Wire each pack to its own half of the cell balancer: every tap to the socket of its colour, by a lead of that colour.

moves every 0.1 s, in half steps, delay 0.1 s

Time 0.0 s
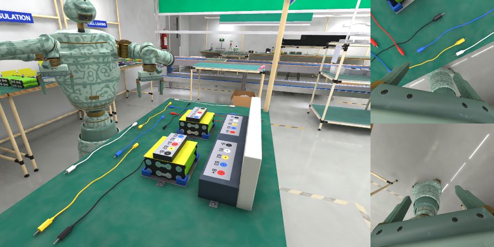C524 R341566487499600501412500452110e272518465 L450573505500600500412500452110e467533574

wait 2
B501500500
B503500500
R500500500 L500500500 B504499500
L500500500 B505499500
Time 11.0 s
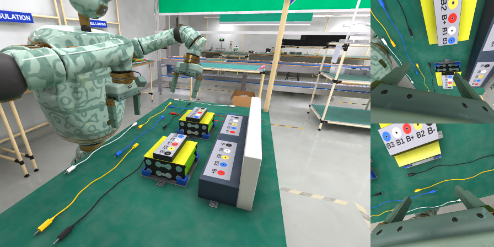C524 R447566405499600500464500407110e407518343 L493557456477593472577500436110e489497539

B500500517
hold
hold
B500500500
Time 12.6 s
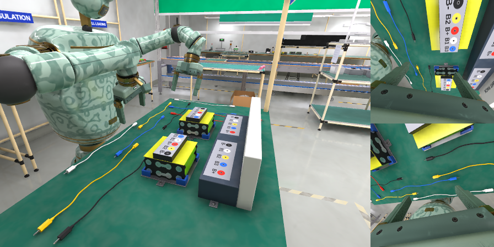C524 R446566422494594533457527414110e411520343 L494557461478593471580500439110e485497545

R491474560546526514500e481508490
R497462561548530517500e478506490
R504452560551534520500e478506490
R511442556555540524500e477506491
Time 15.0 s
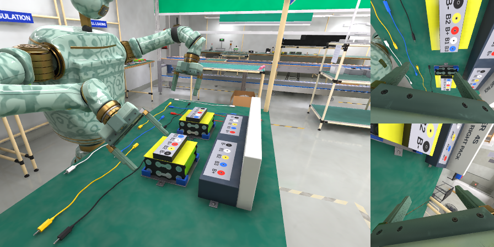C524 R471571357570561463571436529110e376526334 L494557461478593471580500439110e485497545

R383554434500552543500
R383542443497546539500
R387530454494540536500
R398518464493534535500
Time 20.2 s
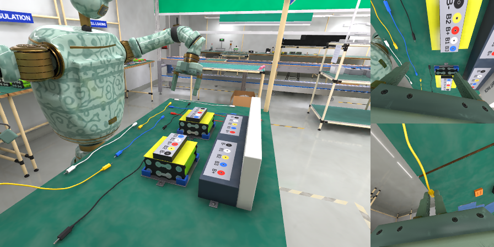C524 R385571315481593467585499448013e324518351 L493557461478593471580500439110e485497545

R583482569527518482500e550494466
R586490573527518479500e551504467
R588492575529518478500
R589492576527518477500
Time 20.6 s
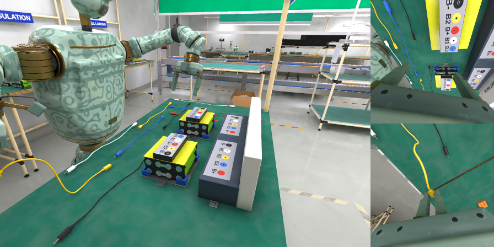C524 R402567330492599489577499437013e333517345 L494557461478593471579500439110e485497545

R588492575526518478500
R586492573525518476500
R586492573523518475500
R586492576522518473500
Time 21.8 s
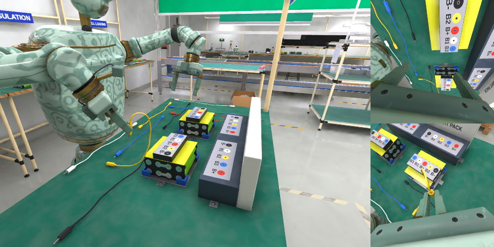C524 R459560377552581526545500411013e362521334 L494557461478593471580500439110e485497545

R590520565508510482500
R581532549505508485500
R567542532503506492500
R548544517502502496500
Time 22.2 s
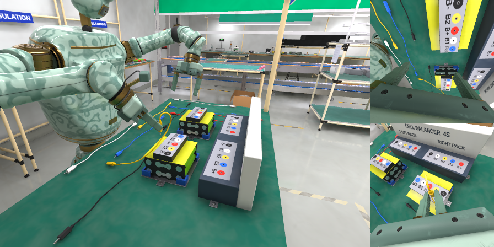C524 R478565388563573526538500407013e380526334 L494557461478593471580500439110e485497545

R533542508
R521534503
R511524501
R506514500
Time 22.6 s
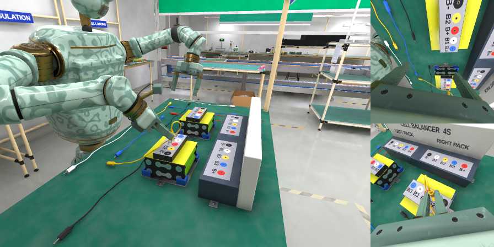C524 R485573389564572526537500407013e388531335 L494557461478593471579500439110e485497545

hold
hold
R498500501
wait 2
R496502498
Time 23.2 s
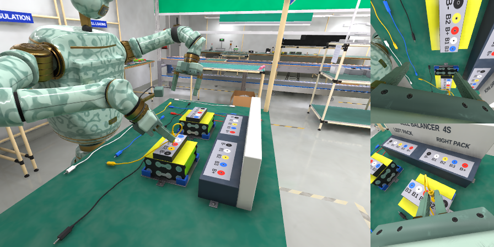C524 R485574389564572526537500407013e389532336 L494557461478593471580500439110e485497545

R493508495
R493518495
R496524498
R498516501
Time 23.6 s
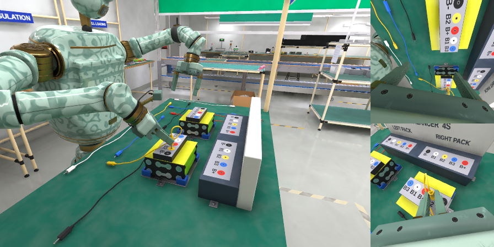C524 R484577388564572526537500407013e387532335 L494557461478593471580500439110e485497545

hold
hold
hold
R500510500
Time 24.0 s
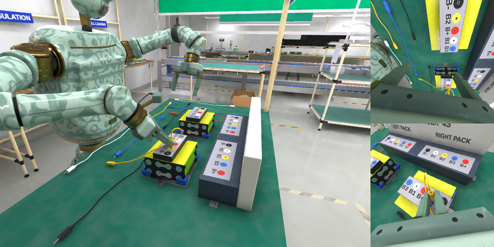C524 R484578388565572526537500407013e387533336 L494557461478593471580500439110e485497545

R500518500
R500522500
R500528500
R500524500
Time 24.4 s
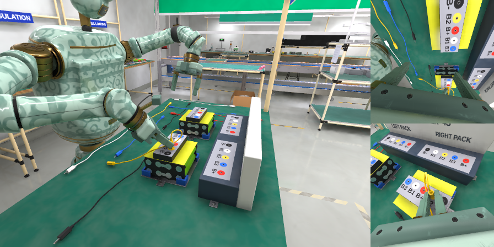C524 R484580388566571526537499407013e387534336 L493557461478593471580500439110e485497545

R500524500
hold
R500522500
R500514500
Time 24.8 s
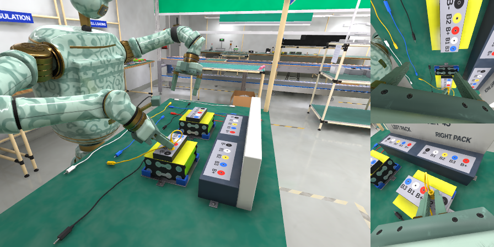C524 R484580388566570526537500407013e386535336 L493557461478593471580500439110e485497545

R500506500
R500500500
R498498501
R498496501
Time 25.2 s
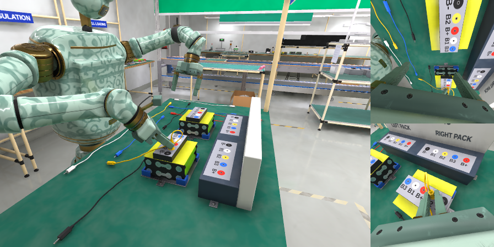C524 R484580388565572526537500407013e387534336 L494557461478593471580500439110e485497545

hold
hold
R498496501502500499510
R498496501502500499507
R497498500500500500500
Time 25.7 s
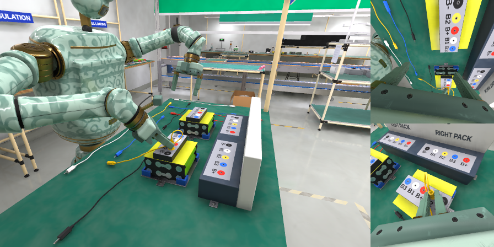C524 R484580388565572526537500407017e387534336 L494557461478593471579500439110e485497545

R499500498
R500500500
hold
hold
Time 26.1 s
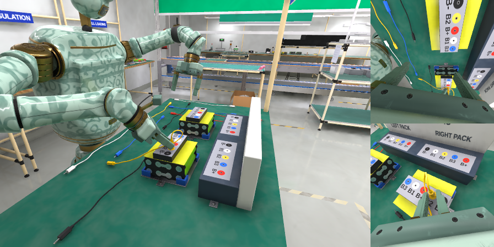C524 R484580388565572526537500407020e387534336 L494557461478593471580500439110e485497545

R482482494
R466462487
R449442480
R438434477498502504500
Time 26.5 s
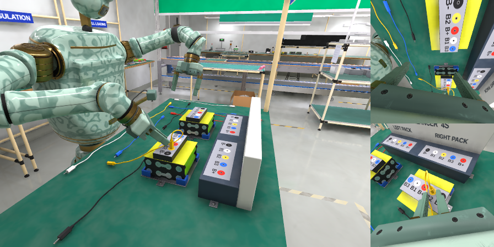C524 R479574386565572526537500407020e383532335 L494557461478593471579500439110e485497545

R438442482495508515500
R445460491491512526500
R456478498492514531500
R463492503493516532512
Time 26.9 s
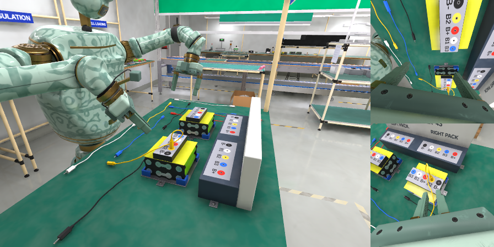C524 R467563383556581518531500405020e374525333 L494557461478593471580500439110e485497545

R465502506492516533500e540482500
R467506507492516533500e545478504
R468508509493518532500
R468510512493518532500
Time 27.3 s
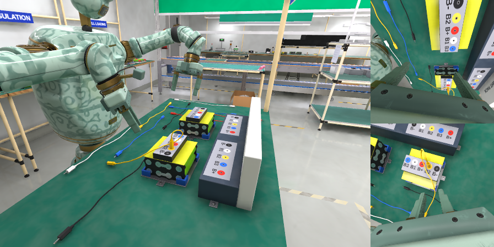C524 R459564384537593508519501402032e382521334 L494557461478593471579500439110e485497545

R471512512496516532500
R472514511496516532500
R471516512497516534500
R471516512499516533500
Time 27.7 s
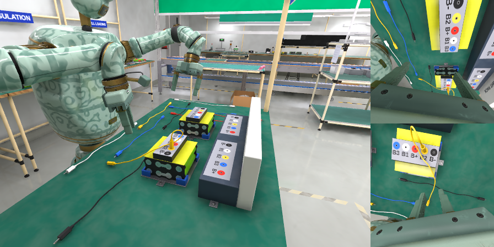C524 R453567386514599501506500400032e391518335 L494557461478593471580500439110e485497545

R472518513500518531500
R472518513500518531500
R474518512502516533500
R474518512503516531500
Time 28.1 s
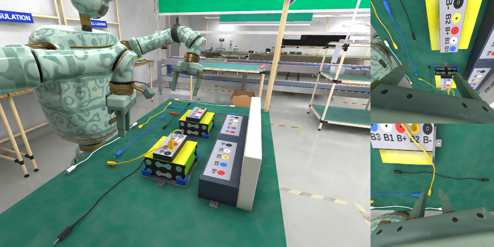C524 R447571389489599501493500400032e399515338 L494557461478593471580500439110e485497545

R474520512503516531500
R474520512506516532500
R474520512506516532500
R475520511508516530500
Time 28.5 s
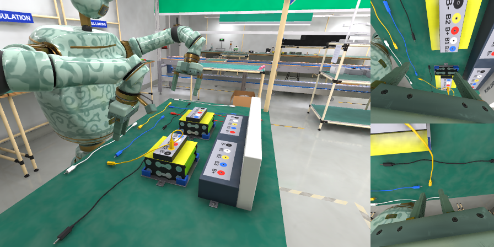C524 R441575391466594507481500402032e404515340 L494557461478593471580500439110e485497545

R476522512508516530500
R475524511509518532500
R475526511510518531500
R474530512511516528500
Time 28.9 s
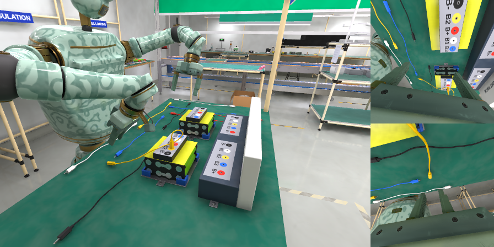C524 R436581394446582518468500405032e408518341 L494557461478593471580500439110e485497545

R472538513510514523500
R472544513508510519500
R478540508505506512500
R485530505
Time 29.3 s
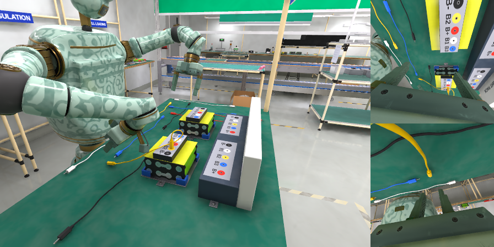C524 R430589396435571529460500409032e409524342 L494557461478593471580500439110e485497545

R493516504
hold
hold
hold
hold
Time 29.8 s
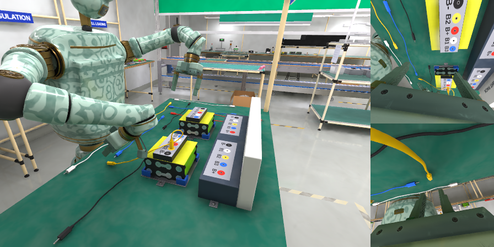C524 R429592397435570529459500409032e409527342 L494557461478593471580500439110e485497545

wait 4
R497516500499502496491
R496534498498504494500
R496544498496504493500
R499546498496502493500
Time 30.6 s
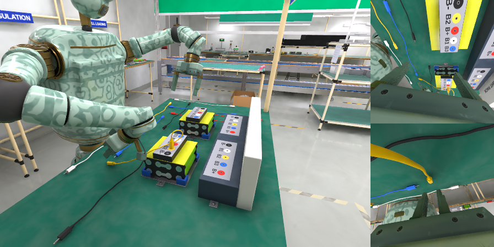C524 R429596397437572529458500409023e408529342 L494557461478593471580500439110e485497545

R500540500498502494500
R500530500
R497520500
R498514501
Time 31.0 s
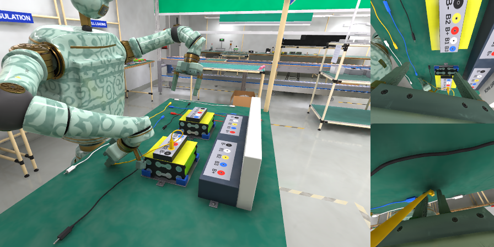C524 R429605397440575529456500410023e407533342 L494557461478593471580500439110e485497545

R500508500
R500508500500500500477
hold
hold
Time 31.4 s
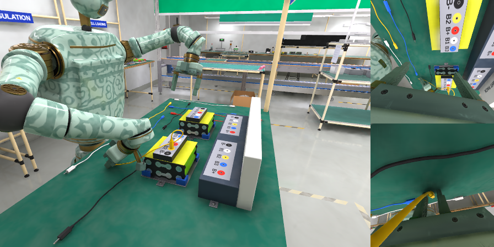C524 R429606397440575529456500410015e408534342 L494557461478593471579500439110e485497545

hold
hold
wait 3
R498484501
R501454502497500497500
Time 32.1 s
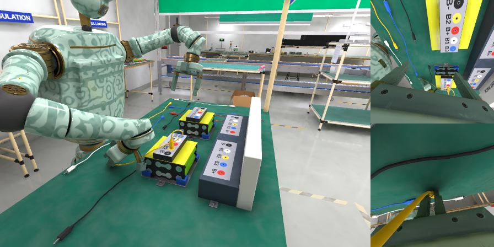C524 R429605397440574529456500410011e408534342 L494557461478593471580500439110e485497545

R511420504498502494500
R522402507495506491500
R537404513491510484500
R553412515489514478500
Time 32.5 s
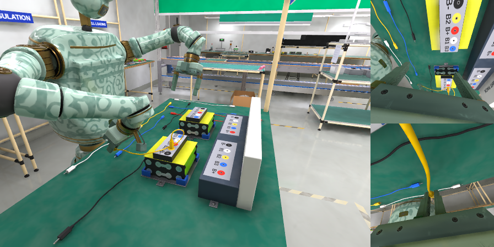C524 R432588398446579528453500411011e406525341 L494557461478593471580500439110e485497545

R562428518485516473500
R565442521482516473500
R572456523481518472500
R578464523481518472500
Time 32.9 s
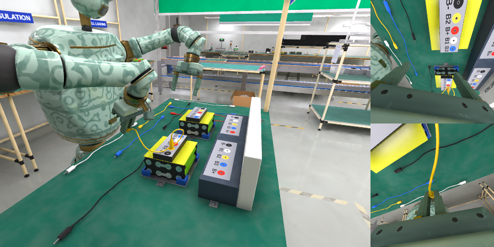C524 R446573402466591523443500418011e409514342 L494557461478593471580500439110e485497545

R579470522479518473500
R581474521479518473500
R582478519478518474500
R583480514478516474500
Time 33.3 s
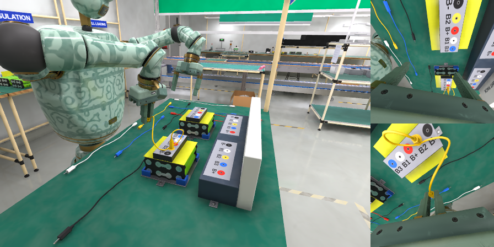C524 R464567406487599511433500426011e418506348 L494557461478593471580500439110e485497545

R584482509475516474500
R584484502474518475500e542480546
R585486495474518475500
R584488491473518478500
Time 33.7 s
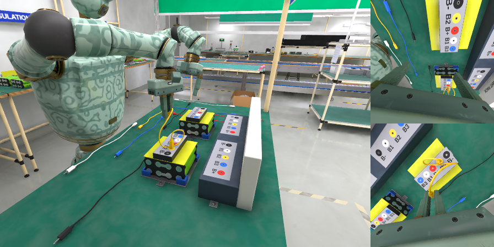C524 R482564408505600493423500436011e428501359 L494557461478593471579500439110e485497545

R585490483472518479500
R583492474472516479500
R579494466470516481500
R577496461470518481500
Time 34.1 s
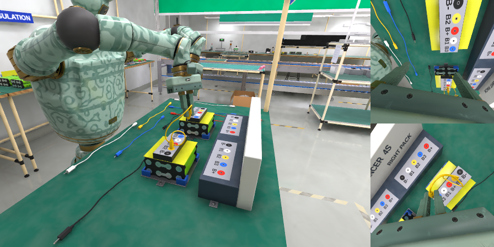C524 R501562404518594472416500446011e436498370 L494557461478593471580500439110e485497545

R577500455469518482500
R579504451469516485500
R584514447473514487500
R584526447477512488500
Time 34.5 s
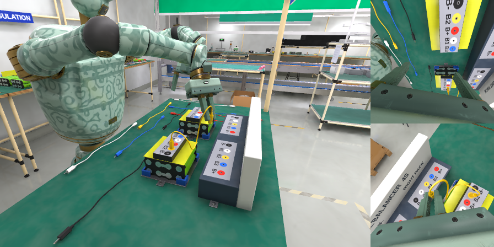C524 R518562395523583449409500458011e444501383 L494557461478593471580500439110e485497545

R558548461484508493500
R530566477489504496500
R509564489
R500556494
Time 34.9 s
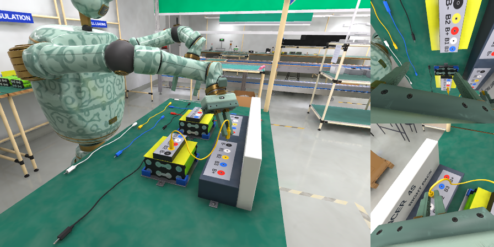C524 R530573388523576440407500464011e450514395 L494557461478593471580500439110e485497545

R499542498
R499528498
R497514500
R497506500
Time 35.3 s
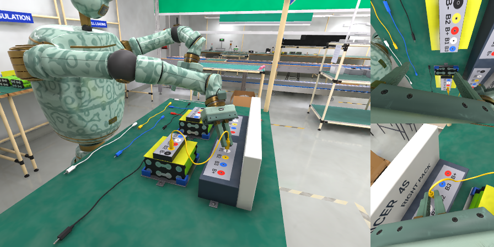C524 R530581387524576440407500463011e450520396 L494557461478593471580500439110e485497545

hold
hold
hold
R496502495
R494506492
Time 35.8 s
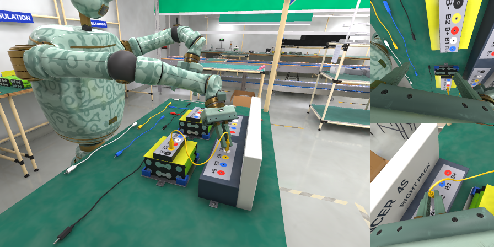C524 R530581387524576440407500463011e450521396 L494557461478593471580500439110e485497545

R494506492
R496508495
R499518498
R500524500
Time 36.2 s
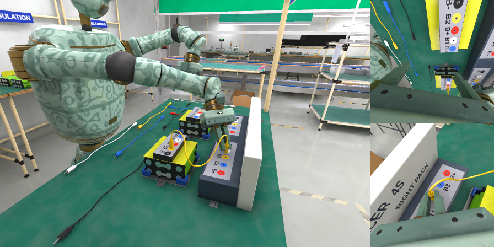C524 R529584386524576440407500463011e450521394 L494557461478593471580500439110e485497545

R498516501
R498508501
hold
hold
R498510501
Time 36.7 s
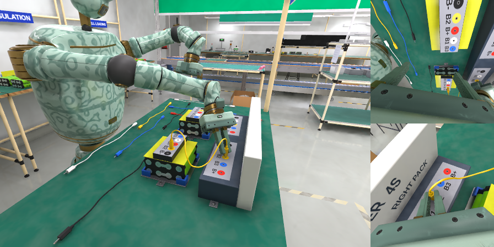C524 R529586386524576440407500463011e450524395 L494557461478593471580500439110e485497545

R498516501
R498524501
R498530501
R498526501
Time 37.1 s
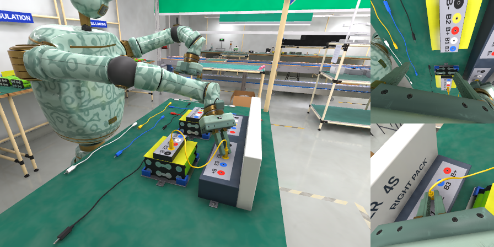C524 R529588386524575439407500463011e450525396 L493557461478593471580500439110e485497545

R498528501
hold
hold
R498516501
R498506501
